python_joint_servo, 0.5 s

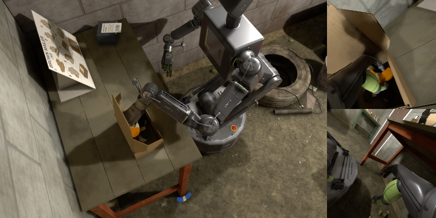R joints -36 30 13 89 105 -62 -110, 203 -297 498, 19 32 -93, 45 81 37, 70, tips 15 4 124, 24 89 125, 6 89 126, -10 40 66, -21 39 59. L joints 67 24 -55 88 34 -92 54, 602 124 836, 0 0 -100, -99 -14 0, 33, tips 15 -22 124, 24 -67 125, 6 -72 125, -10 -42 56, -22 -42 51. Torso joints 273. Base. Camera 685 728 1995, -19 -45 -87, -91 42 -2
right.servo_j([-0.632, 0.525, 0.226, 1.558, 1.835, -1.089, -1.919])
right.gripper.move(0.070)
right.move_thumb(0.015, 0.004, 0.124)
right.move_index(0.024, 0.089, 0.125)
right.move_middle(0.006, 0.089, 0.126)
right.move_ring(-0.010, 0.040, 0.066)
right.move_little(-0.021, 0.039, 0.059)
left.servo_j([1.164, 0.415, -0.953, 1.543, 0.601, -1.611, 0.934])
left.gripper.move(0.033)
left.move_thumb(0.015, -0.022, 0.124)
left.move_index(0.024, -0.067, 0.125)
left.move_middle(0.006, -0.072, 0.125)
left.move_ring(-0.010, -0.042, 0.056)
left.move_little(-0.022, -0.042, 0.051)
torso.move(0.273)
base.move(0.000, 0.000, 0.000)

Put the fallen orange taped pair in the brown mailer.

right.move_thumb(0.015, 0.005, 0.125)
right.move_middle(0.006, 0.089, 0.125)
right.move_ring(-0.010, 0.040, 0.065)
left.servo_j([1.110, 0.539, -0.887, 1.702, 0.656, -1.604, 0.929])
left.gripper.move(0.018)
left.move_thumb(0.016, -0.031, 0.123)
left.move_index(0.023, -0.062, 0.124)
left.move_middle(0.006, -0.068, 0.124)
left.move_ring(-0.010, -0.043, 0.056)
left.move_little(-0.021, -0.041, 0.051)
